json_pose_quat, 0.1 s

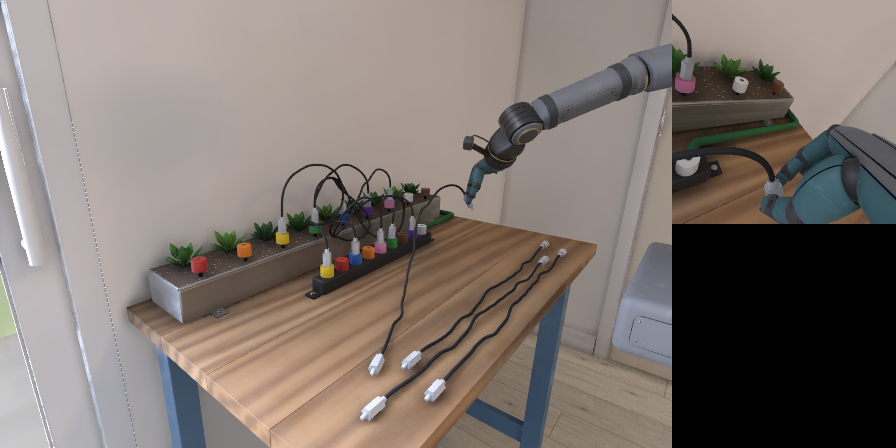R 519 -103 128, 26 16 -95, 52 -86 0, 3, tips 13 30 104, 14 52 105, 6 38 53. Base. Camera 128 773 354, 65 -70 -30, -73 -68 -1
{"arm": {"position": [0.519, -0.103, 0.128], "rotation": [0.042, -0.952, -0.266, -0.146], "gripper": 0.003, "thumb": [0.013, 0.030, 0.104], "index": [0.014, 0.052, 0.105], "middle": [0.006, 0.038, 0.053]}, "base": [0.000, 0.000, 0.000]}

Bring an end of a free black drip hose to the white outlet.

{"arm": {"position": [0.540, -0.090, 0.130], "rotation": [0.045, -0.954, -0.192, -0.227], "gripper": 0.000, "thumb": [0.013, 0.040, 0.100], "index": [0.015, 0.041, 0.102]}}
